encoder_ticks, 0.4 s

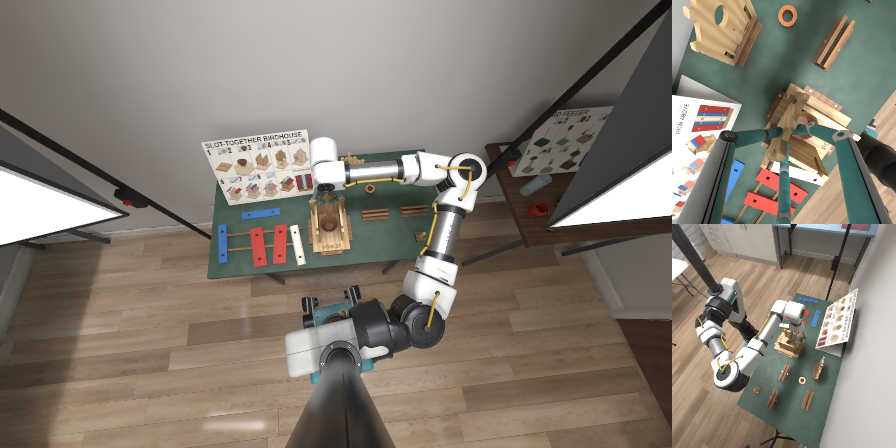R joints 112 37 -95 120 101 -88 -91, 522 -71 175, 4 0 -100, -99 12 -4, 12, tips 0 -8 200, 12 7 199, -12 8 199. Torso joints 290. Base. Camera 107 -18 989, 35 -7 -93, -21 -98 0
3318,2463,968,3409,3202,1048,1013,12,0,-8,200,12,7,199,-12,8,199,290,0,0,2048

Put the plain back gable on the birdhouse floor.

3306,2466,961,3414,3186,1056,1015,19,0,18,189,5,-14,192,-5,-14,192,290,0,0,2048
